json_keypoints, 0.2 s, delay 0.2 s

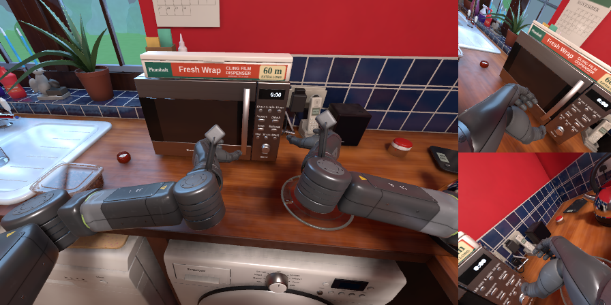R 541 -200 1117, 92 26 -27, 28 -96 0, 64, tips 15 7 125, 21 86 125, 4 86 125, -12 87 122, -28 89 109. L 516 2 1093, 71 -61 -34, -65 -76 0, 48, tips 15 -15 124, 21 -79 125, 4 -79 125, -12 -79 122, -28 -81 109. Base. Head 0 34. Camera 104 -1 1391, 80 0 -60, 0 -100 0
{"right": {"points": [429.8, -231.7, 1149.6, 529.2, -159.6, 1116.7, 552.3, -240.2, 1116.9], "thumb": [15.4, 7.4, 124.5], "index": [20.8, 86.3, 125.2], "middle": [4.0, 86.1, 125.3], "ring": [-12.4, 87.1, 121.6], "little": [-27.6, 88.8, 109.3]}, "left": {"points": [429.8, 75.4, 1134.4, 493.3, -23.6, 1093.1, 537.7, 28.2, 1093.1], "thumb": [15.1, -15.4, 124.4], "index": [21.1, -78.5, 125.2], "middle": [4.3, -78.6, 125.2], "ring": [-12.5, -78.8, 121.8], "little": [-27.7, -80.7, 109.4]}, "base": [0.0, 0.0, 0.000], "head": [0.000, 0.600]}

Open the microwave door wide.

{"right": {"points": [429.9, -231.7, 1149.7, 529.4, -159.9, 1116.7, 552.4, -239.9, 1116.9], "thumb": [15.3, 7.6, 124.5], "index": [20.8, 86.6, 125.2], "middle": [4.0, 86.0, 125.3], "ring": [-12.5, 86.9, 121.6], "little": [-27.6, 88.9, 109.2]}, "left": {"points": [437.7, 74.8, 1134.5, 500.9, -24.3, 1092.9, 545.3, 27.3, 1093.0], "thumb": [15.2, -15.5, 124.3], "index": [21.1, -78.6, 125.1], "middle": [4.3, -77.9, 125.2], "ring": [-12.5, -79.5, 121.8], "little": [-27.9, -81.1, 109.0]}, "base": [0.2, 0.0, 0.000], "head": [-0.002, 0.599]}
